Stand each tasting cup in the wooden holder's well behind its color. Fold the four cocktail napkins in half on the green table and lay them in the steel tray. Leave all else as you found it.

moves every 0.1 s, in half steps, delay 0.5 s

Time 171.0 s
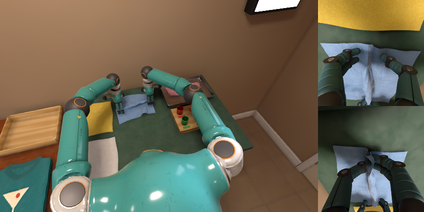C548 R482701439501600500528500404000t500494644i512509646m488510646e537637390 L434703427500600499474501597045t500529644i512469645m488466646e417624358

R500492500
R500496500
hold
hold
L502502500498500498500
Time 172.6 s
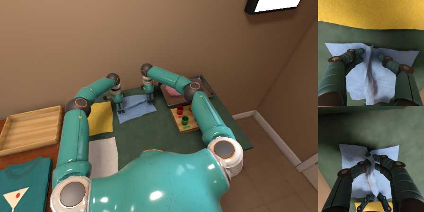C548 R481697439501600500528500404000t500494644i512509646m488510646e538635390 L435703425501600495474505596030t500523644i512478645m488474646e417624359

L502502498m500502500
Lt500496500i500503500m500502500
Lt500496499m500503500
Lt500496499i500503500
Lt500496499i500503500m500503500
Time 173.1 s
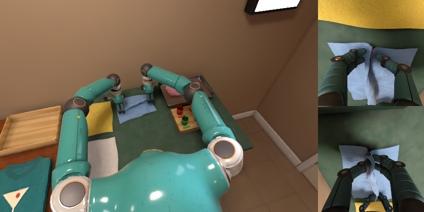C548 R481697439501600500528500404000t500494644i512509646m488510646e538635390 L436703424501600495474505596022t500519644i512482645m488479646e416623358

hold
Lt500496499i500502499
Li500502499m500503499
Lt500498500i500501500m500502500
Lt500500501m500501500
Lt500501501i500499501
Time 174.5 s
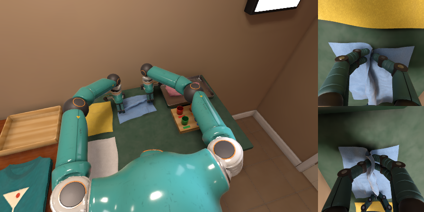C548 R481697439501600500528500404000t500494644i512509646m488510646e538635390 L436703424501600495474505596007t500511643i512490645m488484646e416623358

hold
Li500505499
Lt500496500
Lt500496499
L498502500m500503500
Lt500495498i500506498
hold
Li500506498m500504499
hold
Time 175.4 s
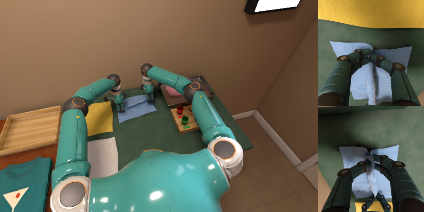C548 R481697439501600500528500404000t500494644i512509646m488510646e538635390 L436703424501600496474504596000t500506643i512492645m488490644e415623358

L498502500i500507498
R500496500502500500500 L498496502502500502500
R500494500504500502500 L498490502504500502500
R500492500 L500484502504500502500t500494498
R502492500502500502500 L500480502504500502500m500503499
R500492500 L500480502506500501500
R500494500504500500500 L500480504506500501500i500507497m500504499
R500494500504500500500 L498480504504500502500t500494497
R500492500504500502500 L498480502504500502500
R500492500 L500480502504500502500
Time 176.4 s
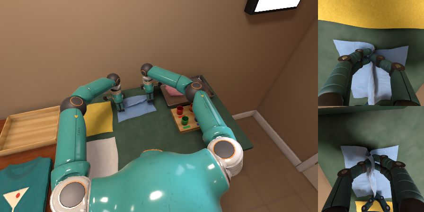C548 R481696439500600502528502404000t500494644i512509646m488510646e539634390 L436701424500600498474502597000t500506643i512493646m488492645e414621358

R500494498502500502500 L500482502504500502500
R500494500502500502500 L500484502504500500500
R500492500504500500500 L500484502504500500500
R500492500504500500500 L500488502
R500494500 L500492502502500502500
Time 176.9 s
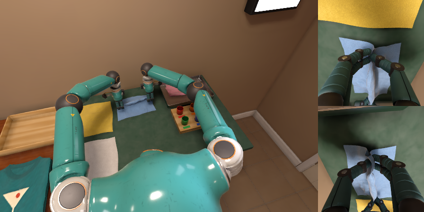C548 R481694440500600505528505404000t500494644i512509646m488510646e541633391 L436696425499600503474497597000t500506643i512493646m488493645e412616356

hold
hold
hold
hold
R500490502504500502500 L498490502504500500500
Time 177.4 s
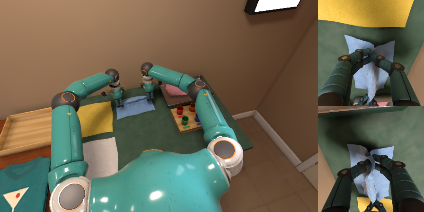C548 R481692439499600508528508404000t500494644i512509646m488510646e543632391 L436691426498600507474493596000t500506643i512493646m488493645e411612355

R498480504506500503500e512482501 L499480506506500501500
R497470506508500503500 L497470510508500503500
R495468509510498503500 L497468512510500503500
R495468511512500503500 L497468514512500503500
R495466513512500503500 L497468514510500503500
R495466515513500505500 L496466517512500503500
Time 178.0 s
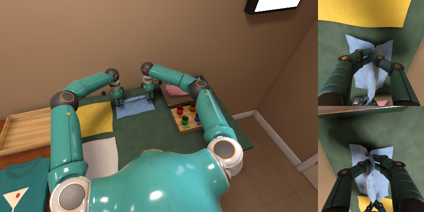C548 R481690440498599510528510404000t500494644i512509646m488510646e544632391 L436690426498600509474491596000t500506643i512493646m488493645e411611355

R496468517513500505500 L494468519515500505500
R494472519515500505500 L494472521515500505500
R492474519515500505500 L496474522515500505500
R494480517513500505500 L496480518512500503500
R495486513508500503500 L497484512510500503500
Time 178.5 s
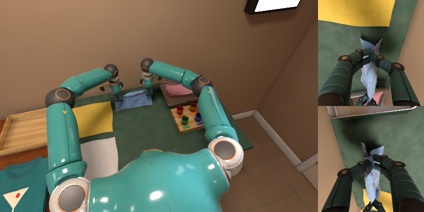C548 R480681443495598520528521406000t500494644i512509646m488510646e546627391 L435681430495598518475481595000t500506643i512493646m488493645e410606353

R499492506 L497492506
R500496502502500500500m500494498
hold
hold
hold
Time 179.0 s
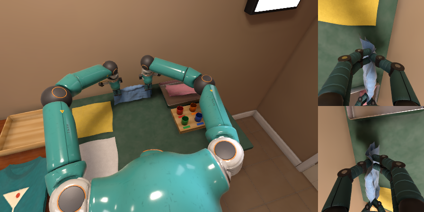C548 R478675448491594532527533409000t500494644i512509646m488510646e548624391 L434674436492595531475468592000t500506643i512493646m488493645e410602352

hold
hold
hold
hold
hold
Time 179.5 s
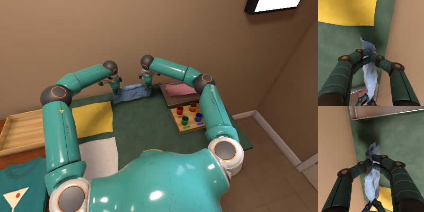C548 R478674449491594533527534410000t500493644i512509646m488510646e548623391 L433673436491594532476467591000t500506643i512493646m488493645e410601351

hold
hold
hold
hold
hold
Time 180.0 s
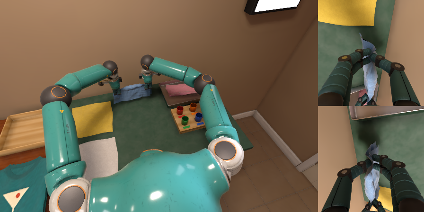C548 R478674449491594533527534410000t500493644i512509646m488510646e548623391 L433673436491594532476467591000t500506643i512493646m488493645e410601351

hold
R501510494 L501508494
R505518487 L503518488
R507526485 L504526483
R506526483 L504526482
R506530479 L506528479
R508528477498500500500 L506528477e493494495
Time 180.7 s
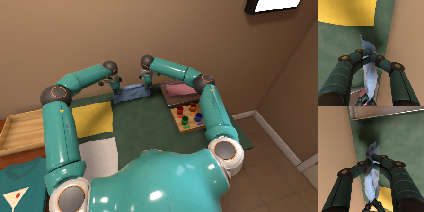C548 R478674449491594533527534410000t500493644i512509646m488510646e548623391 L433674436491594532475467591000t500506643i512493646m488493645e410601351

R510526477 L508526475498500498500e496494496
R510526475496500498500 L508524475496500498500
R508522475496500498500 L508522475496502498500
R508524475496500498500e512504499 L505524473496500498500
R508524475496500498500e514504499 L505524473496500498500
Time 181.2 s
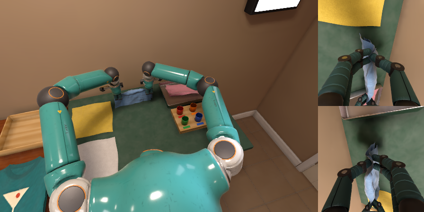C548 R480681444491594533527534410000t500493644i512509646m488510646e552627391 L435681431491594532475467591000t500506643i512493646m488493645e407601350

R507524473496500498500e512506499 L507522473
R509526473496500498500 L507524473496500498500
R510522475496500498500 L508522475496500498500
R510524475494500499500 L508524475494500499500
R508524475494500499500 L507524473494500499500
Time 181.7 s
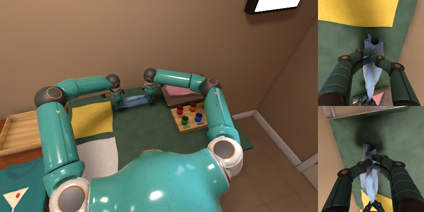C548 R482688437492595530527531409000t500493644i512509646m488510646e556629391 L436687424492595529475470592000t500506643i512493646m488493645e406601349

R508524475494500499500 L507524473494500499500
R508522475494500499500 L508524475494500499500
R507524473494500499500 L508524475494500499500
R508524475494500499500 L508522475494500499500
R506518481496500498500 L506518479496500498500
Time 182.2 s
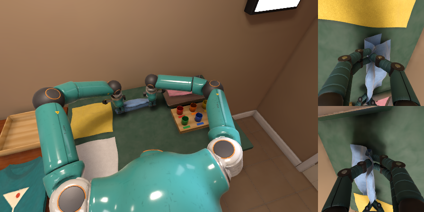C548 R484694430493596526527527408000t500493644i512509646m488510646e559632391 L438693417493597525475474593000t500506643i512493646m488493645e404601349

R505512485496500498500 L505512485496500498500
R503508492 L501506492
hold
hold
hold
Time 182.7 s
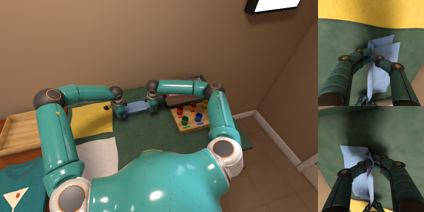C548 R486700423494598521527522406000t500493644i512509646m488510646e562635391 L440699410494598520475479594000t500506643i512493646m488493645e404603349

R499492506502500500500 L499494506502500500500
R495482515 L495484513504500502500
R492472523504500502500 L492474523504500502500
R491468527506500503500 L491466529506500501500
R489464531508500503500 L493462533506500501500
R489460533508500501500 L493460535508500503500
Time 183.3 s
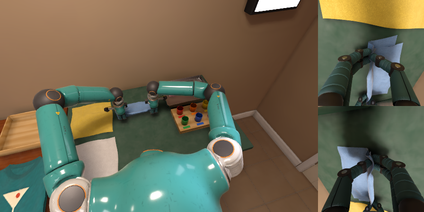C548 R487702422495598520528521406000t500493644i512509646m488510646e562636391 L440701409495598519475481595000t500506643i512493646m488493645e403603349

R491460533508500501500 L493462535508500503500
R493460535508500503500 L493462535508500501500
R496464537508500503500 L496464537508500501500
R497464536508500503500 L499464536508500503500
R497462536510500503500 L501462536508500503500
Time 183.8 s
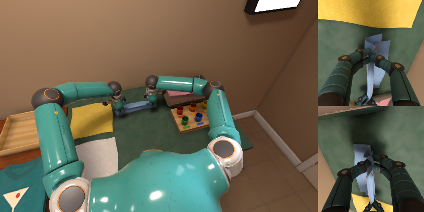C548 R485693429493597525527526407000t500493644i512509646m488510646e560632391 L439692416494597524475475594000t500506643i512493646m488493645e404601349

R500462538510500503500 L502462538510500503500
R500462538508500503500 L502466538510500503500e521492506
R502464538508500503500 L502466538508500503500e523492506
R504466538510500503500 L506466540508500503500
R510470539510500501500 L510470539510500503500
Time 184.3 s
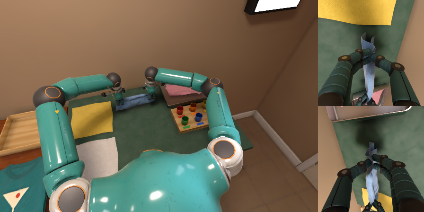C548 R483683438491594532527533409000t500493644i512509646m488510646e558628391 L438682426492595531476468591000t500506643i512493646m488493645e406599349

R512466541510500503500 L514468539512500503500
R516470539510500503500 L518470538510500503500
R520476538510500503500 L522474540510500503500
R522476540512500503500 L524476540510500503500
R522476538510500503500 L524478536510500503500
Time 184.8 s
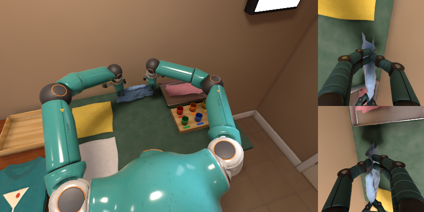C548 R484674449489591540526541413000t500493644i512509646m488510646e557624391 L439673436489592539476460589000t500506643i512493646m488493645e411598351

R521478534510500503500 L521480532510500503500
R514484525508500503500 L514484525508500501500
R510492515 L510490517
R505496508 L505498508502500500500
R500498502 L500500502
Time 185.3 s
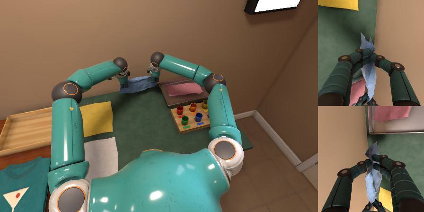C548 R489666460487586549525550417000t500493644i512509646m488510646e559622391 L444666447487587547478451584000t500506643i512493646m488493645e419599354

hold
hold
hold
hold
hold
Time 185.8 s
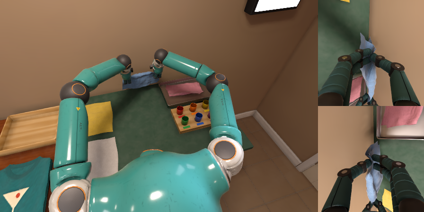C548 R492663465486584552524554419000t500493644i512509646m488510646e561621390 L447663452486585551478447582000t500506643i512493646m488493645e425601355

hold
hold
hold
hold
B500497500
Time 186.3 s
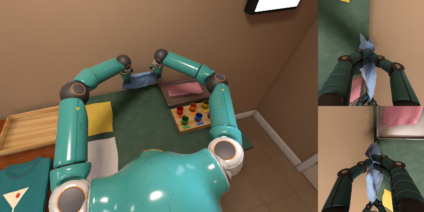C548 R492663465486584552524554419000t500493644i512509646m488510646e561621390 L447663452486585552478447582000t500506643i512493646m488493645e424600355

B500492500
B499488500
B499484500
B499480500
B499476500
B499473500
B499470500
B499468500
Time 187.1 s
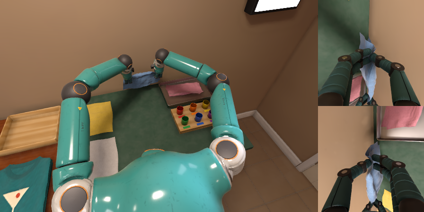C548 R494663465486584552524554419000t500493644i512509646m488510646e564621391 L449663453486585552478447582000t500506643i512493646m488493645e427600356

B498466500
B498464500
B498463500
B498462500
B498461500
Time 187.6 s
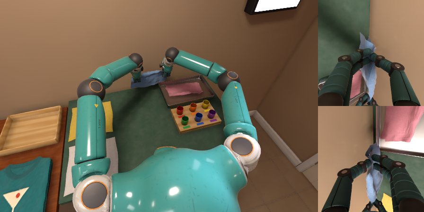C548 R507663468486584552524554419000t500493644i512509646m488510646e577621394 L463663456486585552478447582000t500506643i512493646m488493645e440600359

B499462500
B499462500
B499464500
B498465500
B498467500
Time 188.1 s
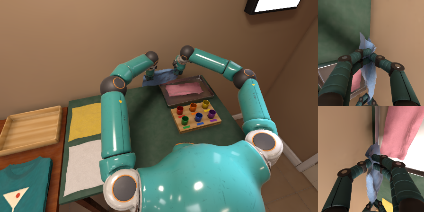C548 R527663472486584552524554419000t500493644i512509646m488510646e596621398 L482663460486585552478447582000t500506643i512493646m488493645e459600363

B498469500
B499472500
B499475500
B499479501
B499483501
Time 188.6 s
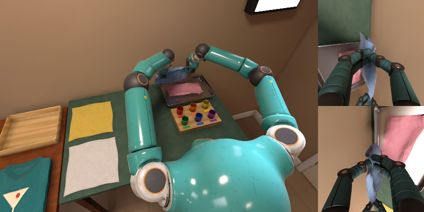C548 R546663477486584552524554419000t500493644i512509646m488510646e615621402 L501663464486585552478447582000t500506643i512493646m488493645e479600367

B500487500
B500491499
B500495500
hold
hold
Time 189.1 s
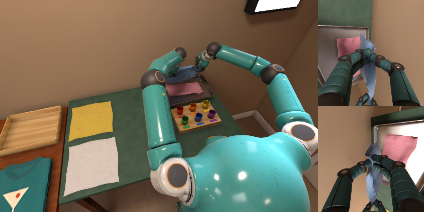C548 R560663480486584552524554419000t500493644i512509646m488510646e630621405 L516663467486585552478447582000t500506643i512493646m488493645e493600370

hold
hold
hold
hold
hold
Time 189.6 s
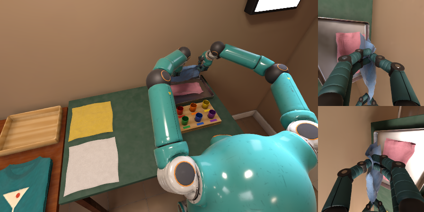C548 R565663481486584552524554419000t500493644i512509646m488510646e634621407 L520663468486585552478447582000t500506643i512493646m488493645e497600371

R500502500
R500510502496500498500 L498508502496500498500
R499520506492500497500 L499520506492500499500
R497532510488500497500 L499532508488500497500
R497542512485500495500 L499540510485500495500
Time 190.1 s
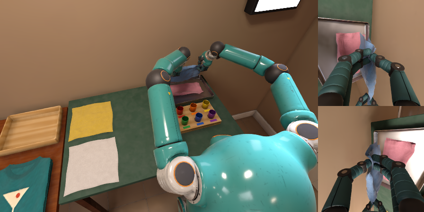C548 R564663481486584552524554420000t500493644i512509646m488510646e634621406 L519663468486585552478447582000t500506643i512493646m488493645e497600371

R499544508483500494500 L497544506483500496500
R498542502483500494500 L498544502483500496500
R501538494488500497500 L500540496488500497500
R505534487492500499500 L503534490492500499500
R506528483494500499500 L504528483494500499500
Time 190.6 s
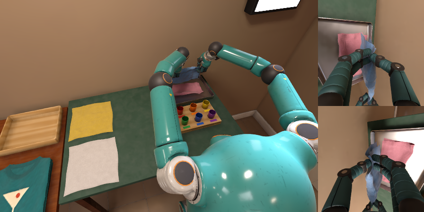C548 R564668482487588546525548416000t500493644i512509646m488510646e630623407 L519668469488588546477453585000t500506643i512493646m488493645e499605373

R508526479494500497500 L506526479494500499500
R508526477494500497500 L506524477494498499500
R508526475494500499500 L506524477494500499500
R508526475494500499500 L506522477494500499500
R508524477494500499500 L506522477492500497500
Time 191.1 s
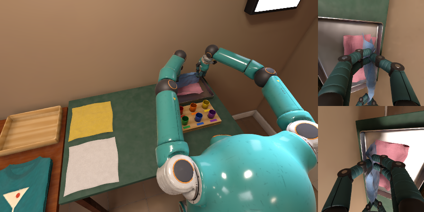C548 R564679480490593535527537411000t500493644i512509646m488510646e624627407 L520678468490593535476464590000t500506643i512493646m488493645e505616376

R508524477494500497500 L508524475492500497500
R510524475494500497500 L508524475494500499500
R508522475494500499500 L508522477494500499500
R508522475492500499500 L508522477494500497500
R508524475492500499500 L508524475492500497500
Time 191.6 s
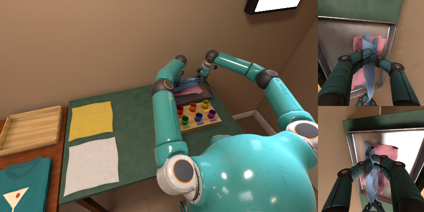C548 R566686474492595530527531409000t500493644i512509646m488510646e628630407 L521685462491595529475469592000t500506643i512493646m488493645e501616376

R508524475494500499500 L506522475492500499500
R508522475494500499500e514502499 L508520475494500499500
R510522475494500497500 L506520477494500499500
R506518479494500499500 L504516482494500499500
R505514485496500498500 L503512486496500498500
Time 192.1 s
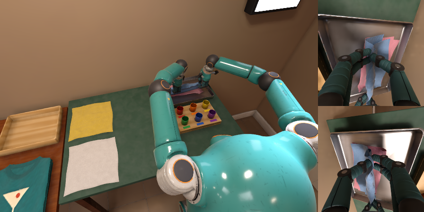C548 R569692467494597524528525407000t500493644i512509646m488510646e631633407 L523691455494597523475476594000t500506643i512493646m488493645e498616375

R503506494 L503506492
hold
hold
R500500500
hold
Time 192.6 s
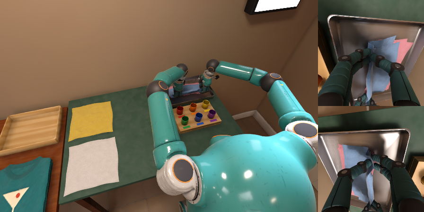C548 R570698461495598519528520406000t500493644i512509646m488510646e635635407 L524696449495598518475482595000t500506643i512493646m488493645e496617375

Rt500498499i500502499m500502499 Lt500503500i500498499m500496500
R500498498t500481502i500517501m500516501 L500500498t500520502i500482501m500481502
R502496496t500472502i500525501m500525501 L502498498t500529502i500472501m500474502
Rt500473501i500524501m500523501 L502498498t500527502i500474501m500476501
R502498498t500484500 L500498496t500516500
R500498498 L500498496
R500498496
R500498496 L502498498
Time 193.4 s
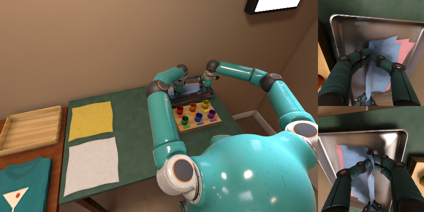C548 R571698460496598519528519406007t500489644i512513646m488514646e635635407 L525697448495598517474482595006t500511644i512489646m488487646e495617375

R502498498
R502498498 L500498496
R502498496
R500496496 L500496498
R500490500498500500500 L500490498
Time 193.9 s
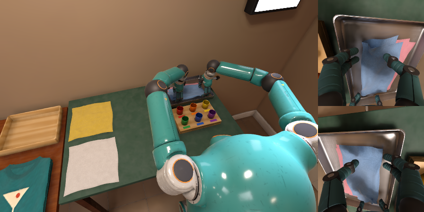C548 R571697459496598519528519406057t500462646i512536647m488536647e636635406 L525696447495598517474482595058t500538645i512463647m488464647e495616375

R500482502 L500484500498500500500
R498476502498500498500 L498478500496500498500
R498472502498500498500 L498474502
R498470502496500498500 L496470502498500498500
R498470502 L498470502496500498500
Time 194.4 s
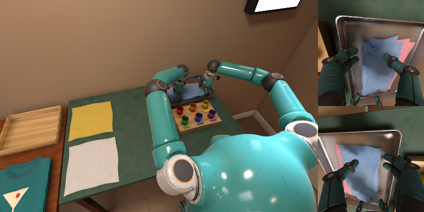C548 R571696458496598519528519406057t500462646i512537647m488536647e637634406 L525695447495598517474482595058t500538645i512463647m488463647e494614374

R498470502496500500500 L498470502
R500472504 L498474502498500500500
R500476504498500498500 L498478500498500500500
R498482502 L498484500
L498492500498500500500
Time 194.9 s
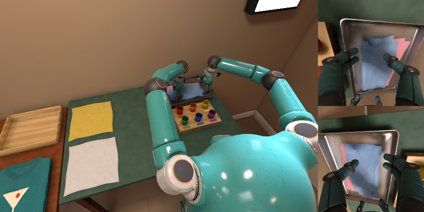C548 R571689459497599516528516405057t500462646i512537647m488536647e635631407 L524689447496599515474485595058t500538645i512463647m488463647e494612374

hold
L502500500
hold
hold
B500502500
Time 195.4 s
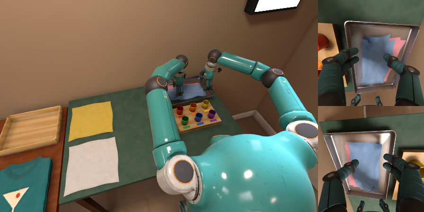C548 R571683460497599514528514405057t500462646i512537647m488536647e633628407 L524683447496599513474487596058t500538645i512463647m488463647e495611374

B500504501
B501507501
B501511501
B501514501
B501516502
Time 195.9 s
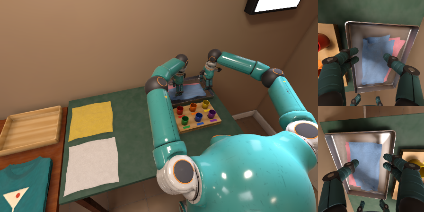C548 R571683460497599514528514405057t500462646i512537647m488536647e633628407 L524683447496599512474487596058t500538645i512463647m488463647e495611374

R500498498 B501519502
B501522502
B501524503
B502526503
B502529503
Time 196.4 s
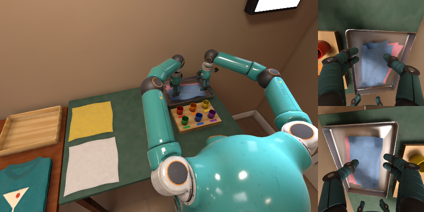C548 R565683459497599514529514405057t500462646i512537647m488536647e628628406 L518683446496599512474487596058t500538645i512463647m488463647e490611373

B502531503
B502533504
B502534504
B502536504
B502537504
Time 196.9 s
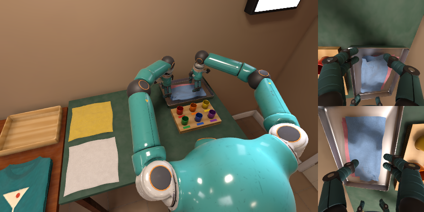C548 R549683456497599514530514406057t500462646i512537647m488536647e612628404 L503683443496599512473487595058t500538645i512463647m488463647e475611369

B502538505
B502539505
B503539504
B503540504
B502540505
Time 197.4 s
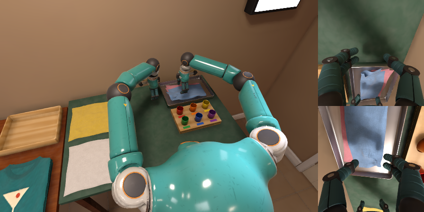C548 R531683452497599514531514406057t500462646i512537647m488536647e597628401 L484683438496599512472487595058t500538645i512463647m488463647e459611365

B502540505
B502539504
B502539504
B503538504
B503537504
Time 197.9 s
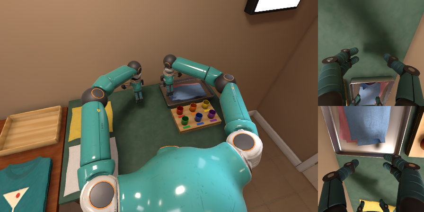C548 R507683447497599514533514407057t500462646i512537647m488536647e574628398 L461683432496599512470487595058t500538645i512463647m488463647e438611358

B502536504
B502534504
B502533504
B502531504
B502529503
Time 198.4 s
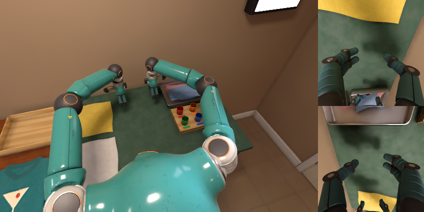C548 R484683441496599514534514407057t500462646i512537647m488536647e552628393 L438683426495599512468487594058t500538645i512463647m488463647e416611352

B501526503
B501524503
B501521502
B501519502
B501516502
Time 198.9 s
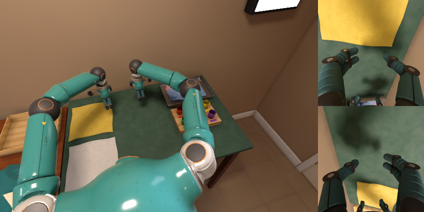C548 R464683437496599514535514408057t500462646i512537647m488536647e532628389 L419683421495599512467487594058t500538645i512463647m488463647e397611346

B501513502
B501510501
B501508501
hold
B500502500
